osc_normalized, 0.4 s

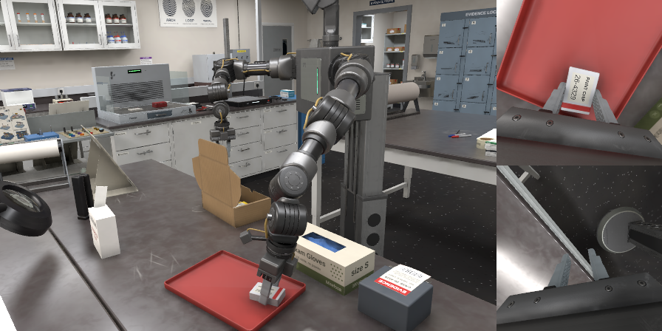R 461 -243 132, 0 0 -100, -100 -4 0, 34. L 503 691 20, 19 -15 -97, -63 -77 0, 49. Base. Camera 709 1490 582, -20 -94 -28, -98 21 -4

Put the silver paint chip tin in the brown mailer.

[0.000, 0.000, 0.000, 0.000, 0.000, 0.000, 0.38, -0.035, -0.136, 0.499, -0.007, 0.002, 0.135, 0.29, 0.000, 0.000, 0.000]
